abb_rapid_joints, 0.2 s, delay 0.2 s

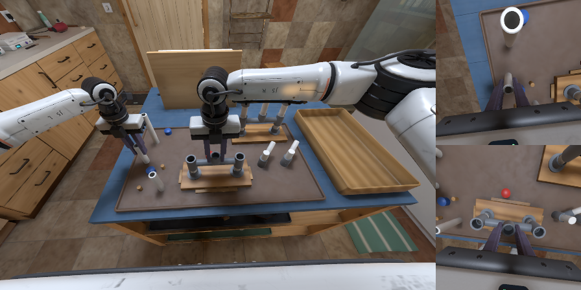R joints 95 13 -98 92 -85 83 -103, 436 -4 133, 0 0 -100, 3 -100 0, 34. L joints 74 49 -78 86 -100 89 -142, 514 299 82, 0 0 -100, 2 -100 0, 24. Torso joints 349. Base. Head -2 50. Camera 147 -2 544, 64 -2 -77, -3 -100 0
T_ROB_R: MoveAbsJ [94.9,13.0,-98.0,91.7,-85.3,83.0,-103.3], vmax, fine, tool0;
T_ROB_R: g_MoveTo 34.4;
T_ROB_L: MoveAbsJ [74.4,48.7,-78.3,86.1,-100.0,89.3,-142.1], vmax, fine, tool0;
T_ROB_L: g_MoveTo 24.3;
Set_torso [349.3];
Set_base [0.0,0.0,0.0];
Set_head [-1.9,49.9];

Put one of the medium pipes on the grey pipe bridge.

T_ROB_R: MoveAbsJ [94.8,13.0,-98.1,91.8,-85.4,82.9,-103.3], vmax, fine, tool0;
T_ROB_R: g_MoveTo 55.4;
T_ROB_L: g_MoveTo 0.0;
